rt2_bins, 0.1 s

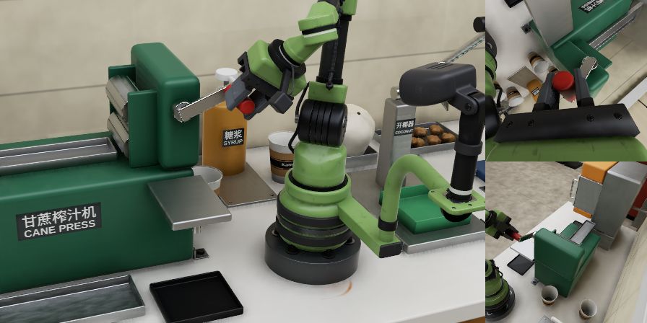R 162 17 1199, 50 -42 -76, 84 0 55, 26. Camera 620 1112 1662, -35 -83 -43, -93 37 4

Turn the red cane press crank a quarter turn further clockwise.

0 127 128 122 128 128 128 199
